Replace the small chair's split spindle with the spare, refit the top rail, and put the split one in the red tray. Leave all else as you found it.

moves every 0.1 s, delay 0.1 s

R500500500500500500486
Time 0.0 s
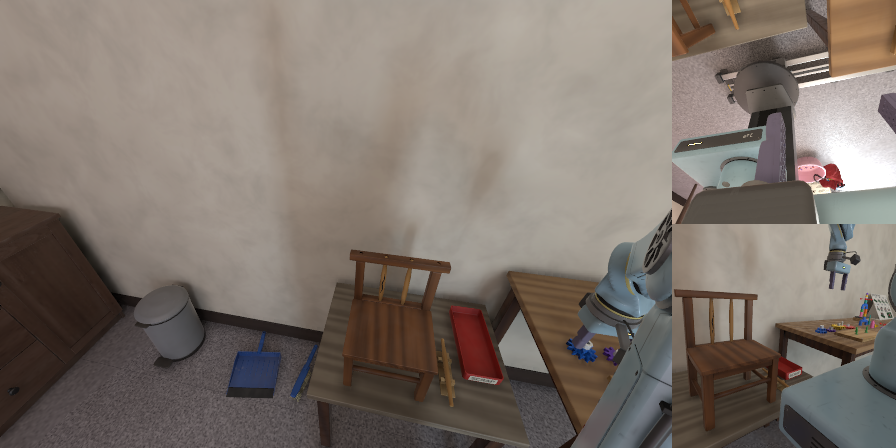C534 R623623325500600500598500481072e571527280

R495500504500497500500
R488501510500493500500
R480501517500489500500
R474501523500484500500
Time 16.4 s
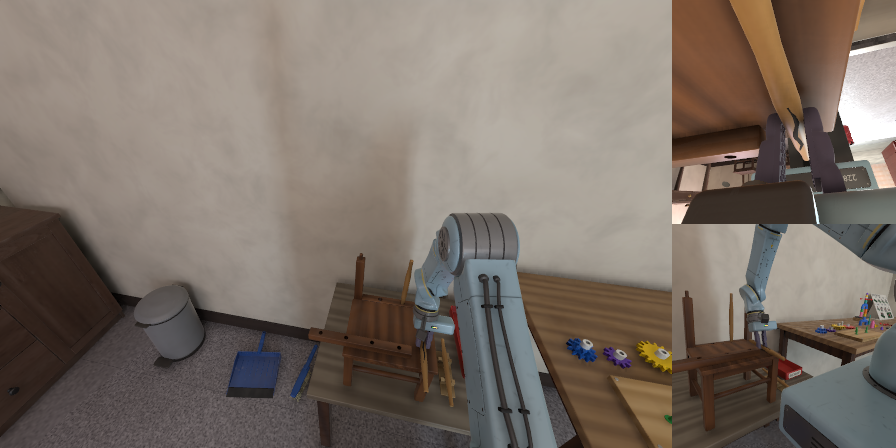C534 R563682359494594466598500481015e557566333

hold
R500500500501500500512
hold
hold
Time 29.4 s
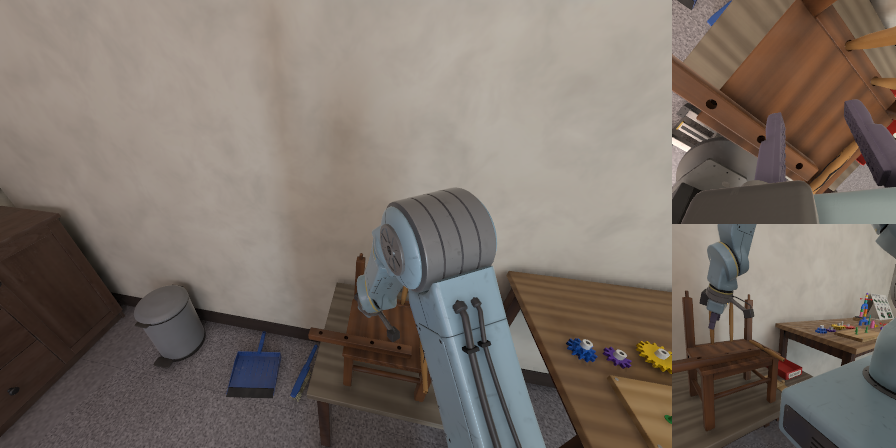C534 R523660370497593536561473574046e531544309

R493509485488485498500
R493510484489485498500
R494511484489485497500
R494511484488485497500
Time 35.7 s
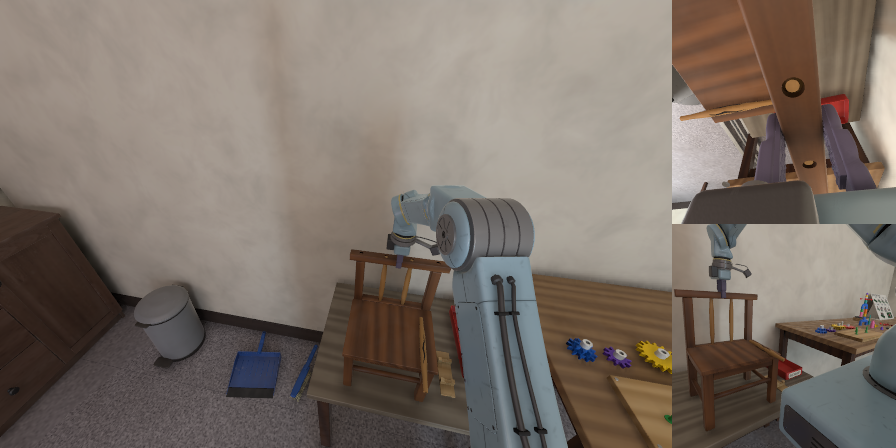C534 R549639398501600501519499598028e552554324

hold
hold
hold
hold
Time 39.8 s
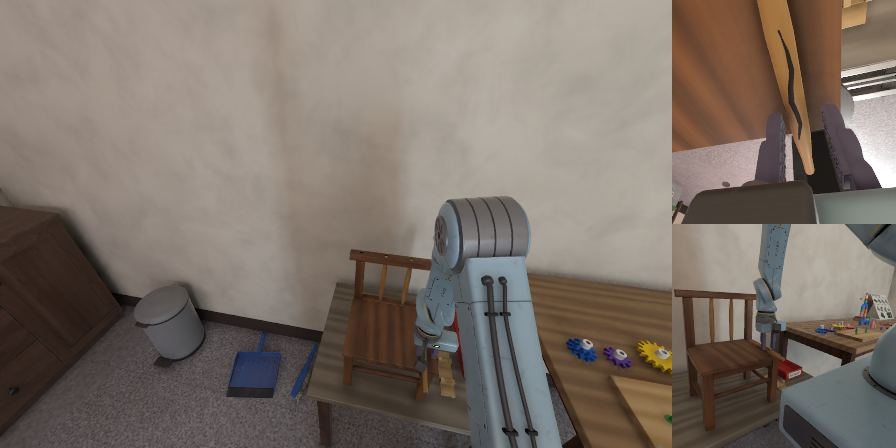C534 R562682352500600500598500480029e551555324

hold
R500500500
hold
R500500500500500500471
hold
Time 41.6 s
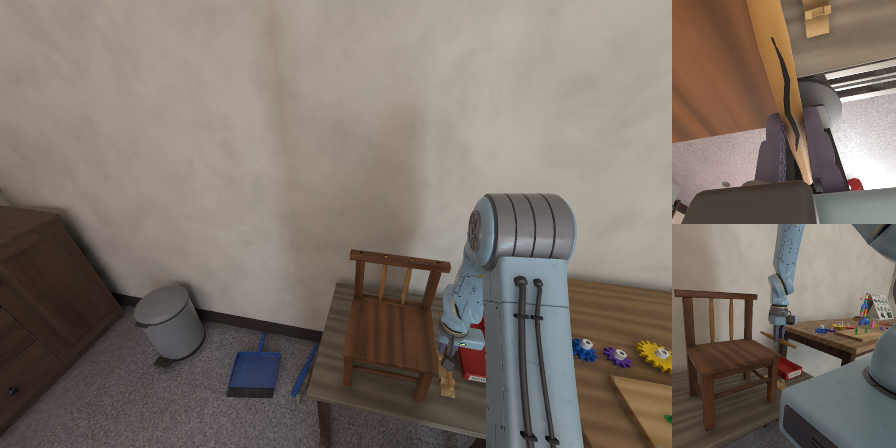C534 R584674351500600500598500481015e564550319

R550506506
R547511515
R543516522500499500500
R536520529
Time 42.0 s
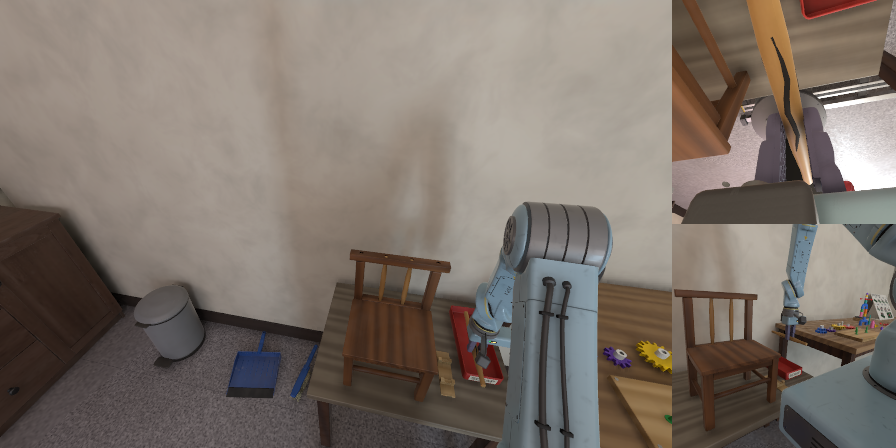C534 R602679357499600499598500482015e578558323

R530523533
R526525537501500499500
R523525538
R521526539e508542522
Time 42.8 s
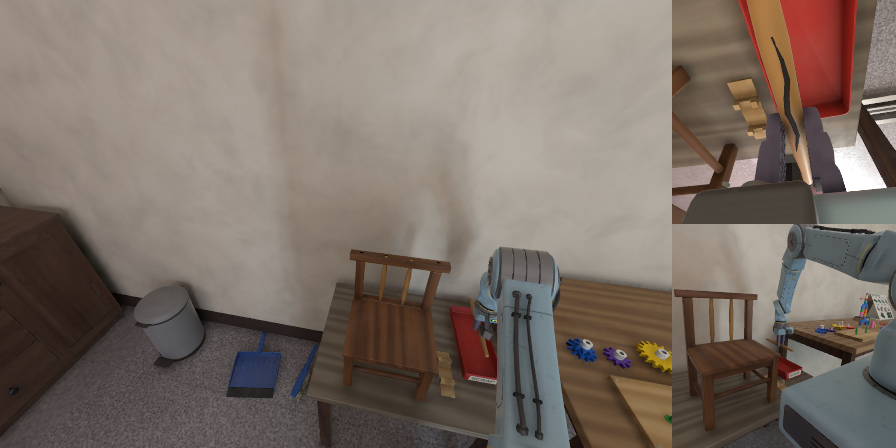C534 R622700389500600500598500482015e588593340

R510512519e505528507
R505506510
R501502504
hold
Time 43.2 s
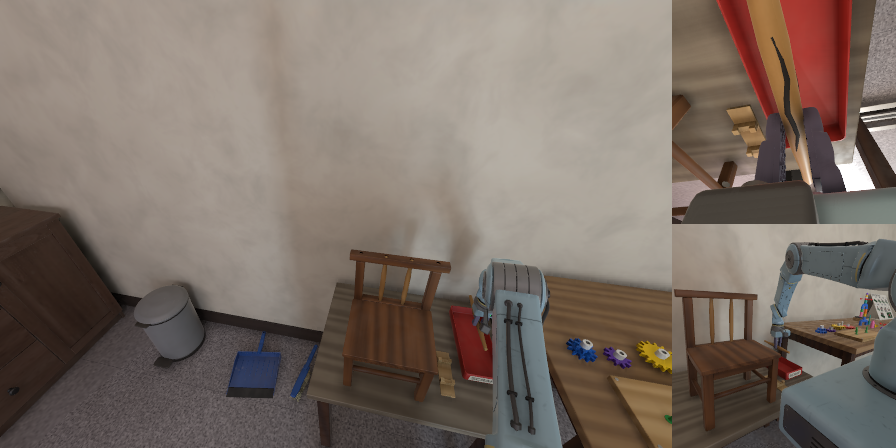C534 R625703394500600500598500482015e590601342

hold
R499510497
R498521493500499500500
R498533490
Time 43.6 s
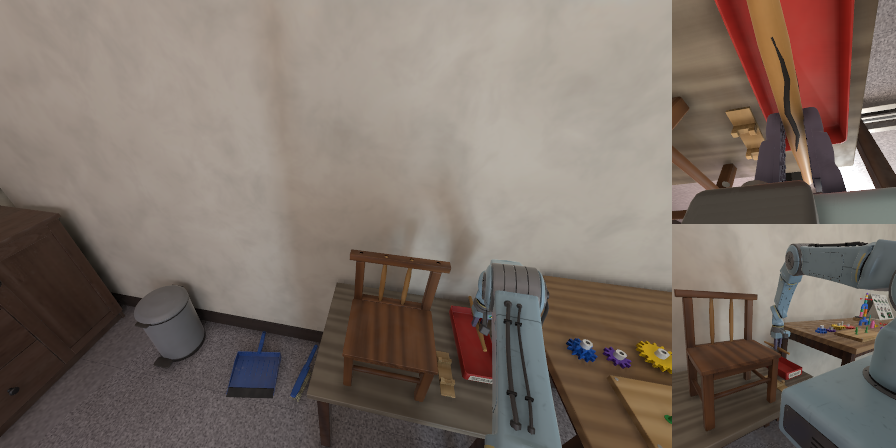C534 R625710392500600500599500483015e590603342

R498540490
R498543492
R499539496
R500529499
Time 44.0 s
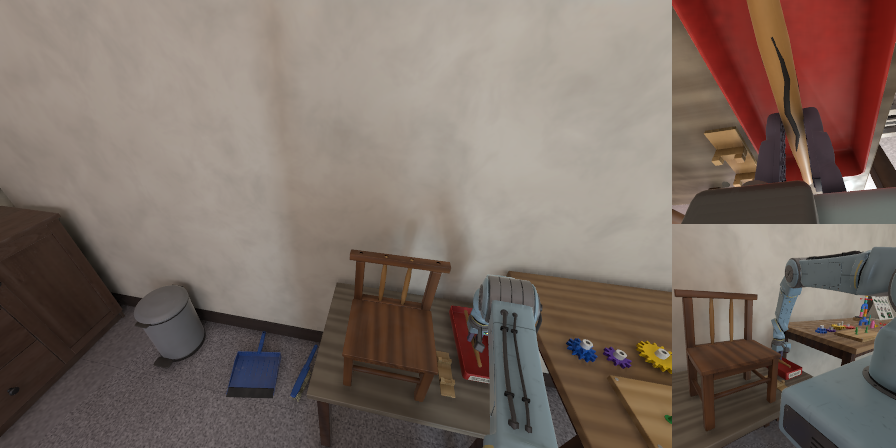C534 R624725389500600500599500483015e592615343

R500520500
R500510500
hold
hold
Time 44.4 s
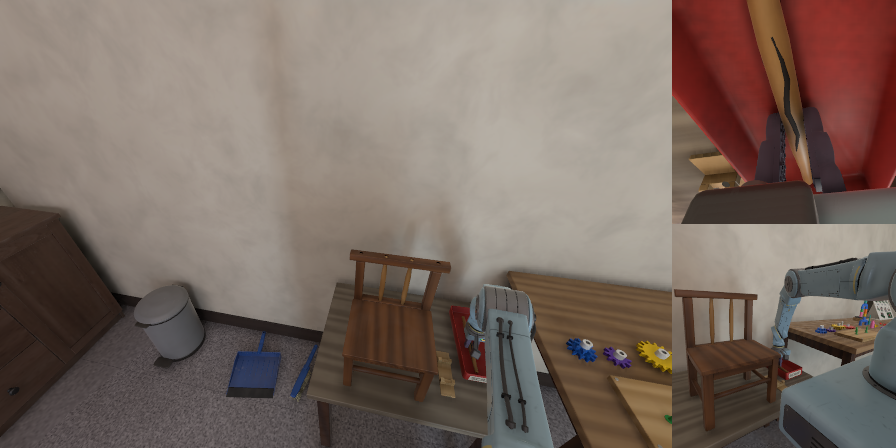C534 R624731389500600500599500483015e593621343

R500500500500500500512
R500500500
hold
hold
hold
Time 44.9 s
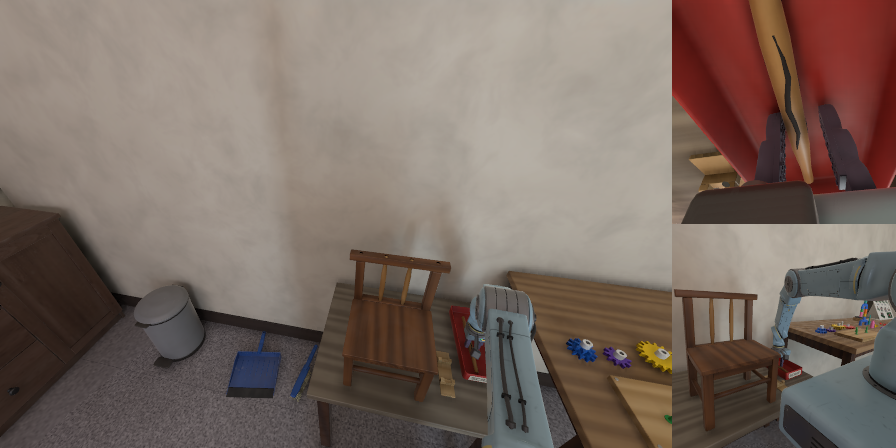C534 R624731389500600500599500483027e593621343

hold
R499488500500500500513
R498474500
R496459499
R495453496
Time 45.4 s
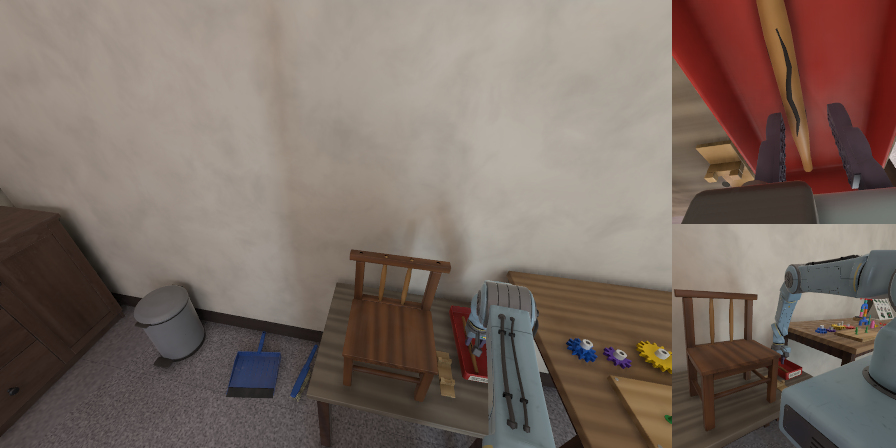C534 R623721389500600500599500483040e591610343

R494449493
R494451491
R494461492
R496474494
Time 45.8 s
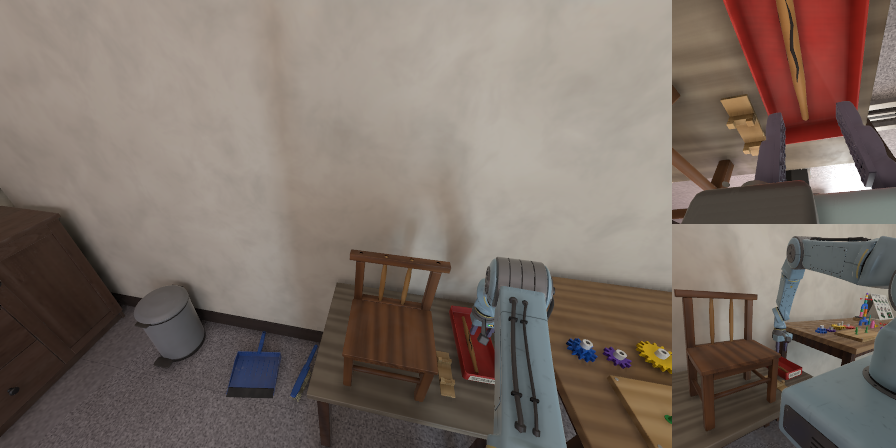C534 R621702386501600501599500483040e588591339

R498487497
hold
R500500500
hold
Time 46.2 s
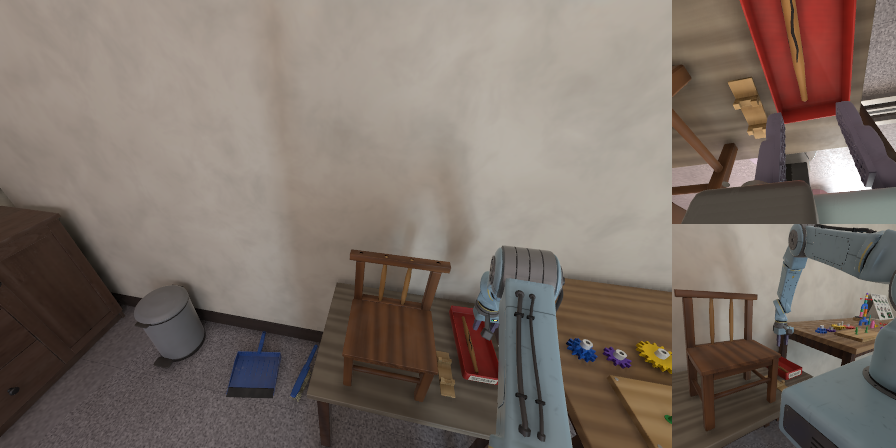C534 R620697385500600500599500483040e588587338

hold
hold
hold
hold
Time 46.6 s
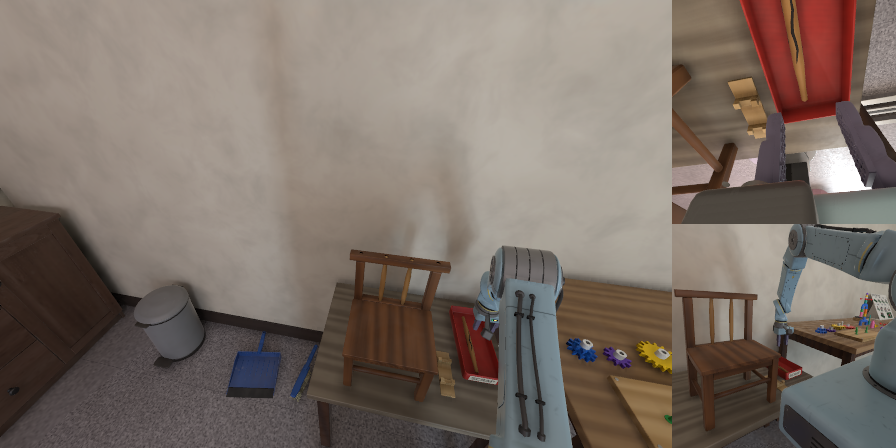C534 R620697385500600500599500483040e588587338

hold
hold
hold
hold
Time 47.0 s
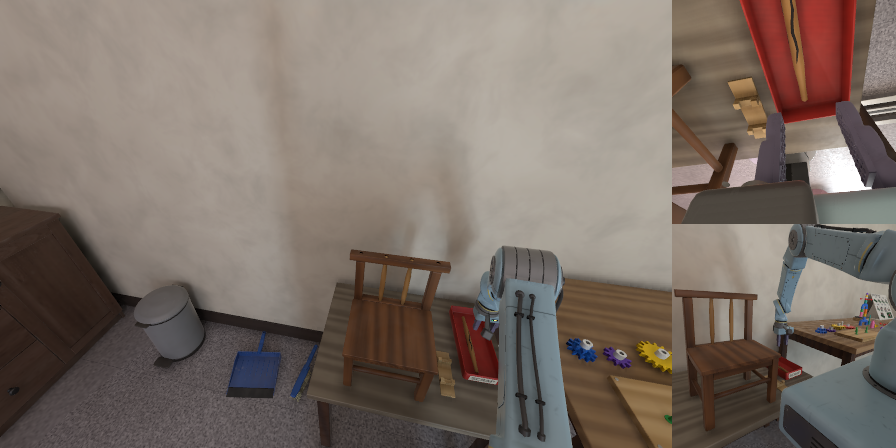C534 R620697385500600500599500483040e588587338

done
